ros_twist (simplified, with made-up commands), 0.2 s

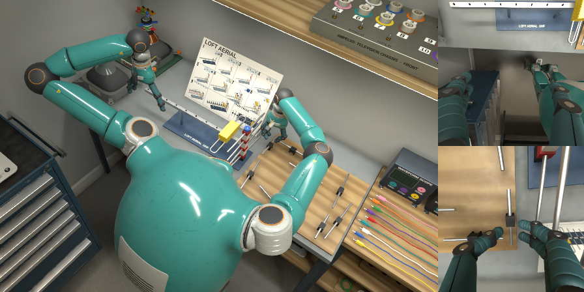R 556 9 82, 0 0 -100, -1 100 0, 25, tips 0 -22 146, 12 20 146, -12 20 146. L 215 377 334, 0 0 -100, 0 -100 0, 126, tips 0 75 145, 12 -74 147, -12 -74 147. Base. Camera -361 -315 1186, 52 34 -78, 60 -80 6

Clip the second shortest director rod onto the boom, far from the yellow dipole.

right_twist: {linear: {x: -0.003, y: -0.004, z: -0.005}, angular: {x: 0.00, y: 0.00, z: 0.00}}
right_gripper: {position: 0.025}
right_thumb: {thumb_x: 0.000, thumb_y: 0.000, thumb_z: 0.000}
right_index: {index_x: 0.000, index_y: 0.000, index_z: 0.000}
right_middle: {middle_x: 0.000, middle_y: 0.000, middle_z: 0.000}
left_twist: {linear: {x: 0.000, y: 0.000, z: 0.000}, angular: {x: 0.00, y: 0.00, z: 0.00}}
left_gripper: {position: 0.126}
left_thumb: {thumb_x: 0.000, thumb_y: 0.000, thumb_z: 0.000}
left_index: {index_x: 0.000, index_y: 0.000, index_z: 0.000}
left_middle: {middle_x: 0.000, middle_y: 0.000, middle_z: 0.000}
cmd_vel: {linear: {x: 0.000, y: 0.000}, angular: {z: 0.00}}
